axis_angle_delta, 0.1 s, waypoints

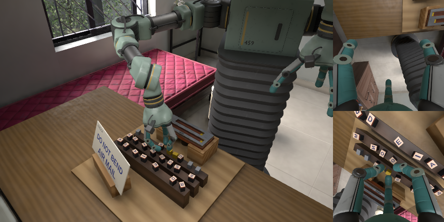R 538 -256 123, 9 23 -97, -37 -89 -25, 24, tips 0 -19 147, 18 10 147, -18 10 147. L 462 110 343, 0 0 -100, 0 -100 0, 142, tips 0 82 147, 71 -41 147, -71 -41 147. Base. Camera 1075 -83 659, -78 -24 -58, -30 95 0

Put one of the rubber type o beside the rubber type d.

right position: 2.2 0.5 -1.2; rotation: 0.08 -0.06 -1.00 12.6; gripper: 2.5; thumb: 0.0 0.0 0.0; index: 0.0 0.0 0.0; middle: 0.0 0.0 0.0
left position: 0.0 0.0 0.1; rotation: -0.48 -0.87 -0.13 0.2
base: 0.0 0.0 0.0
